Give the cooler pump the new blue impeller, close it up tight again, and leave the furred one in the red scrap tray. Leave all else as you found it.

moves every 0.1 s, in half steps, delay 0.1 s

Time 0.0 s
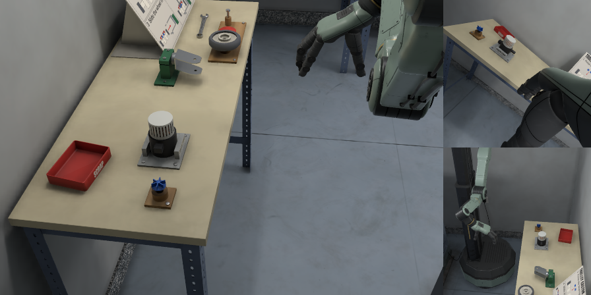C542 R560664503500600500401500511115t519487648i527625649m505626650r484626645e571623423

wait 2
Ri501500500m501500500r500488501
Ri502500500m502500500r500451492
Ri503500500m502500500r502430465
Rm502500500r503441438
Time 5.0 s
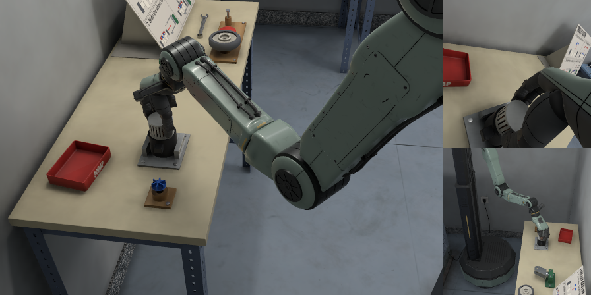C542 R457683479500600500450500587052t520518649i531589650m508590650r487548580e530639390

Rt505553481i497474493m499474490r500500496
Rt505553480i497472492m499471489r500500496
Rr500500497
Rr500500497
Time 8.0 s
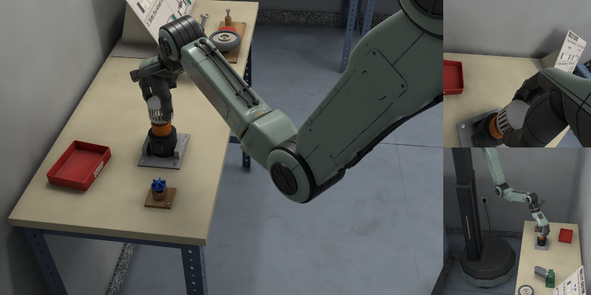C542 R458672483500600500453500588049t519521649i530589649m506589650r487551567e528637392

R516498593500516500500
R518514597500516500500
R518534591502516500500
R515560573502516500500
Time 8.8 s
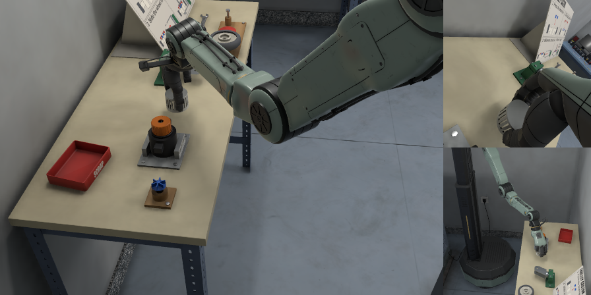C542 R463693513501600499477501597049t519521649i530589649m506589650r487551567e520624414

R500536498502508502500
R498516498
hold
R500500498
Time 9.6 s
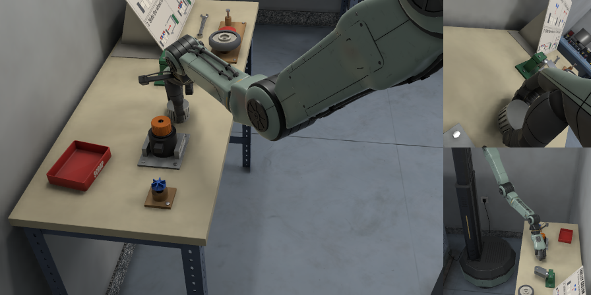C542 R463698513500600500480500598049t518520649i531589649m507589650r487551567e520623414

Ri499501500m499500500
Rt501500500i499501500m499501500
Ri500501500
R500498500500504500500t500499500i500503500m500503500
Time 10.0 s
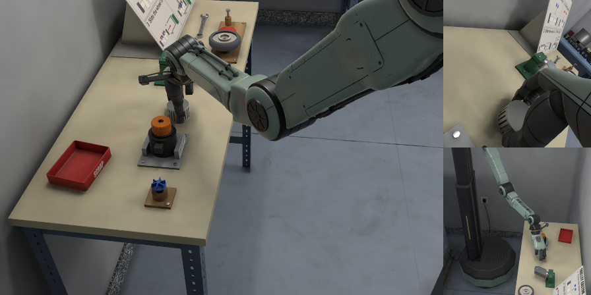C542 R463698513500600500480500598054t518517649i530590650m506591650r487551567e520623414

R500488500500516500500t500495499i500508500m501507500r500499504
R498472500500528500500t501492499i500511500m502510499r500497507
R498456500500534500500t501494500i501510500m502509500r500498509
R500444500500536498500t501498500i501505500m501504500r500499507
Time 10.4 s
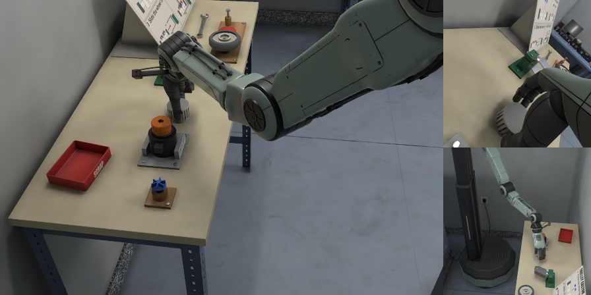C542 R463694513499600500495500600069t519512648i530600650m507599650r487549572e518623413

R500438494500536498500i500501500r500500505
R497434486500536498500t500501500i500498500m500499500
R493440470500536498500r500500502
R490446456500536500500
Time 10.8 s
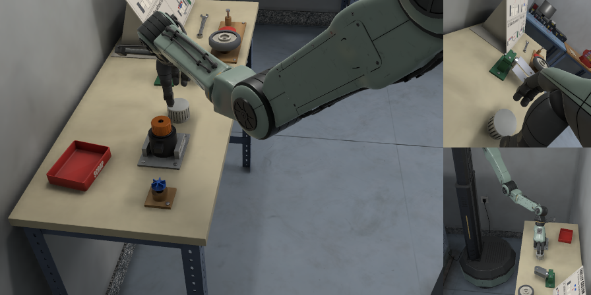C542 R463678510500600500526500597071t519511648i531601650m508601650r487549579e513621412

R490458446500534500500
R489468440498534498500
R487478435498536498500
R487486433498536498500
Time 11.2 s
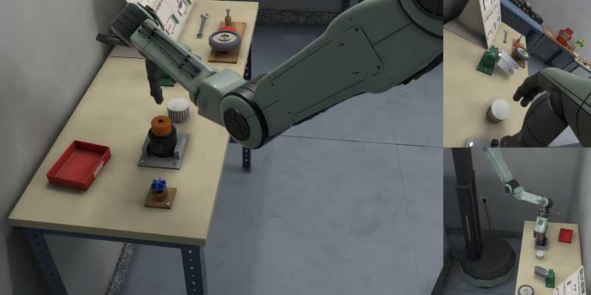C542 R461671499499600501548500588071t519511648i531601650m508601650r487549580e510622408

R487498433498536498500
R487506433498536498500
R487520439498536498500
R490534450498534500500
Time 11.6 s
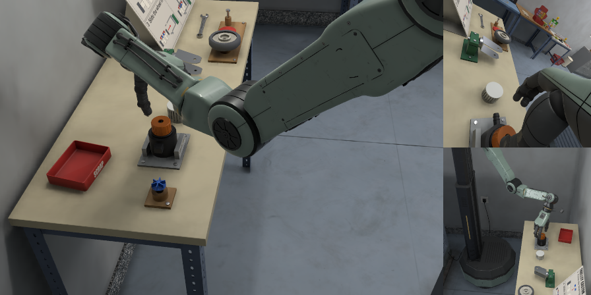C542 R458672483500600501573499568071t519511648i531601650m508601650r487549580e504621403

R495538472498532500500
R498536492498528500500
R500528500498526500500
R502522500498524500500
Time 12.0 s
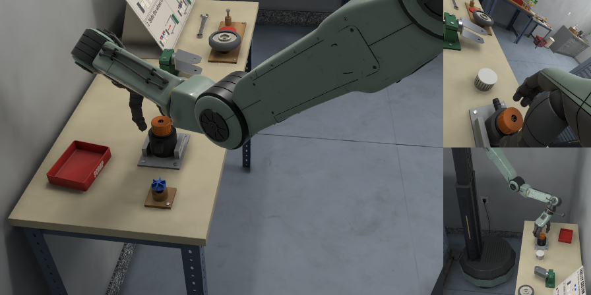C542 R457680479500600501585500552071t519511648i531601650m508601650r487549580e500618404

R500510498498514500500
R500502500
R500500500500500500500
hold
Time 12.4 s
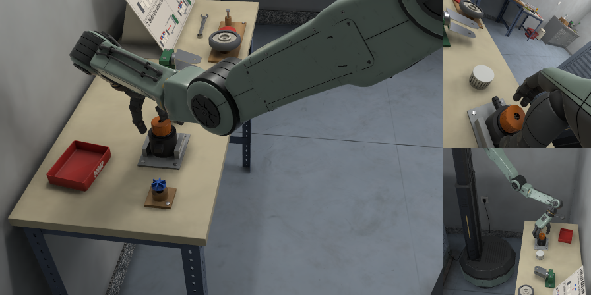C542 R457682479500600500590500545071t519511648i531601650m508601650r487549580e497614407

Rt500503500i500498500m500498500
Rt500506500i500494500m500495500
Rt500509500i500491500m500492500
Rt500511500i500490500m500490500
Rt500511500i500489500m500489500
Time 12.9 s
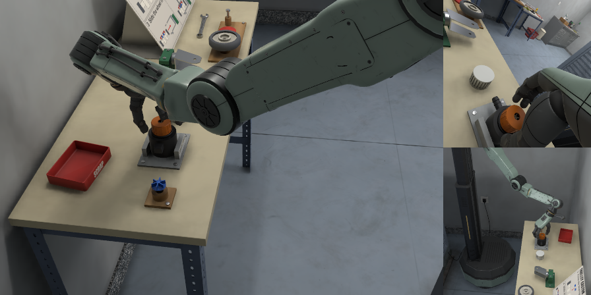C542 R457682479500600500590500545060t519516648i531595650m508596650r487549580e497614407

Rt500509500i500489500m500489500
Rt500509500i500489500m500489500
Rt500498500i500499500m500496500
R500500498500496500500t502518496i499492498m500492496r500500498
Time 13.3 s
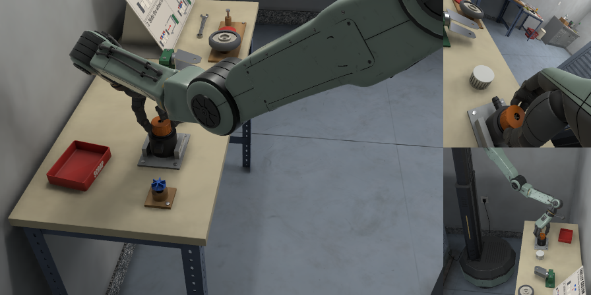C542 R457681479500600500590500545040t519525649i531584650m508584651r487549580e497614407

R500502498500482500500t504538487i498483494m499483492r500500496
R498500500500464500500t506552478i497475492m499476489
R500500500500448500500t504550479i497475492r500500496
R500498502500436500500t503551478i497472491m500475489r500500497
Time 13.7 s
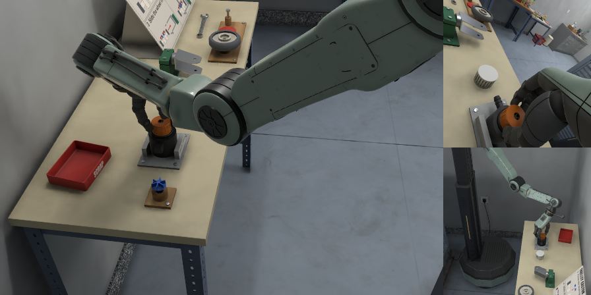C542 R457682479500600500582500557037t522528648i531584650m507583649r487549576e501618404

R500500502502426500500r500500497
R500500502502422502500r500501497
R500500500500422500500
R500500500500424500500r500501497
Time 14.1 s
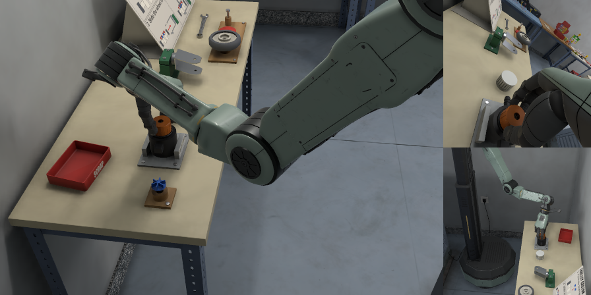C542 R457682479500600500542500591036t520528648i532583650m508583649r487549572e514631394

R500500500502428500500
R500500500502432502500r500501497
R500500500500436502500
R500500500500438500500
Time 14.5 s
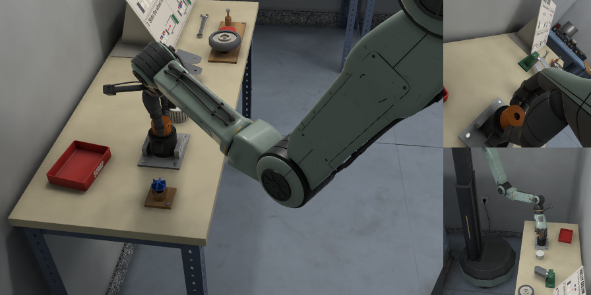C542 R457682479500600500487500599036t520527648i532583650m508583649r487550569e525637389

R500500500500438500500
R500500500500438500500
R500500500500438502500
R500500500500438502500
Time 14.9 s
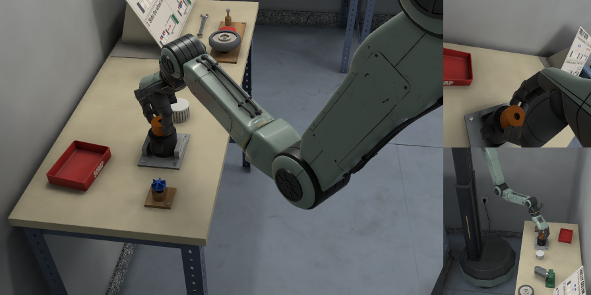C542 R457682479501600500443501582036t520527648i532583650m508583649r487551568e530638391

R500500500500438500500
R500500502500436500500
R500500502500436500500
R500500500500434500500
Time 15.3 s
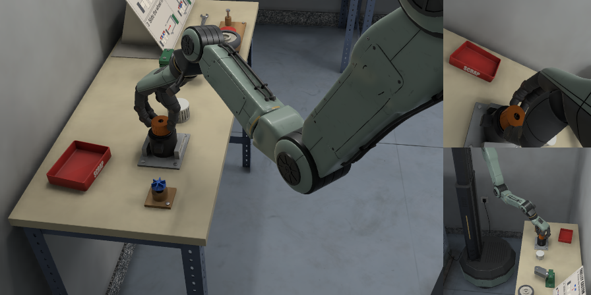C542 R457681479500600500409500541036t520527648i532583650m508583649r487551568e531635400

R500500500500430500500
R500500502498428500500
R500500502498428500500
R500500500498428500500
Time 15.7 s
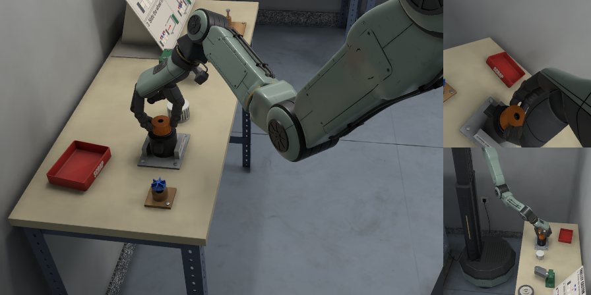C542 R457681479500600500400500495036t520527648i532583650m508583649r487551568e528629410

R500500500500432500500
R500500500500442500500
R500498500498466500500
hold
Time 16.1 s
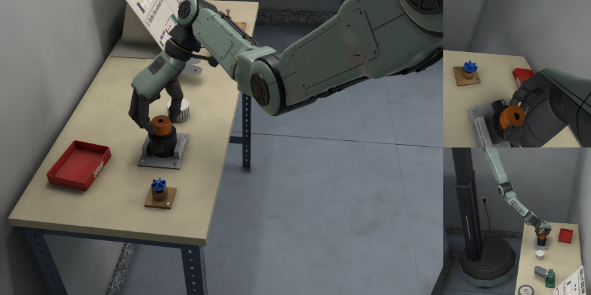C542 R457681479500600501415500448036t520528648i532583650m508583649r487551568e521616424

hold
Rt504540486i496479494m499480493r500501500
R498500500t501514497i498493498m500493498
Rt500499500i501500500m500500499r500499500
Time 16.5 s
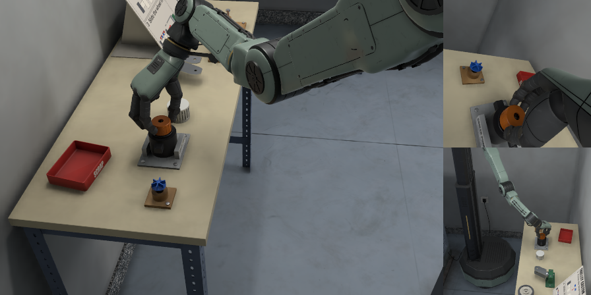C542 R457681479500600500417500444037t520527648i532583650m508584650r487552568e520613426

Ri501500500m500501500r500499500
R500500500i500501500
R500500500500504500500t500501500m500501500
R500500500500518500500t500498500i499503500m500503500
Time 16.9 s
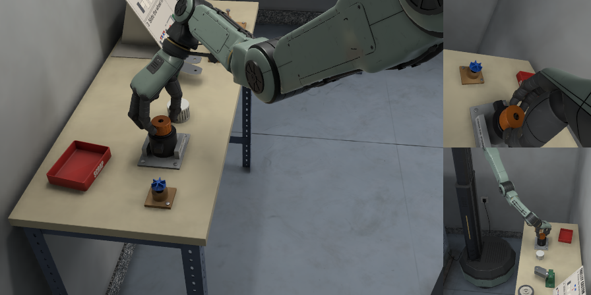C542 R457681479500600500417500444041t520525649i533585650m508585650r487551568e520613426

R502500500500536500500t499494500i499507500m500506500r500499503
R502502498500552500500t499492500i499510500m500508500r500499506
R500502498500564500500t500496500i499506500m500505500r500498508
R500502498500570500500i499501500m500502500r500499507
